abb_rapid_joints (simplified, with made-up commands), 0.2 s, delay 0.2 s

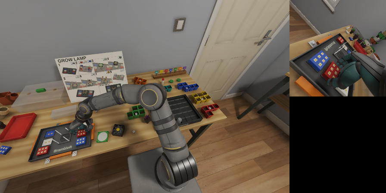R joints -4 45 56 94 -18 30 -35, 361 414 22, 0 0 -100, 1 100 0, 40, tips 13 14 104, 18 66 105, 4 66 105. Torso joints 453. Base. Camera 16 138 604, 65 -18 -74, -26 -96 0
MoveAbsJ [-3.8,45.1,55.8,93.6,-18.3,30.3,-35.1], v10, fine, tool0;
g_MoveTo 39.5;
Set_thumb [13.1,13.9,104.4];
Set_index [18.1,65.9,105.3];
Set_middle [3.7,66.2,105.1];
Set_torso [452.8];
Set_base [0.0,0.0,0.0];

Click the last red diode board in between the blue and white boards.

MoveAbsJ [-4.9,47.0,54.1,93.8,-19.2,28.5,-35.3], v40, fine, tool0;
g_MoveTo 24.1;
Set_thumb [17.8,59.3,83.2];
Set_index [17.1,35.2,94.9];
Set_middle [3.5,49.6,100.5];
Set_base [0.0,0.1,0.0];
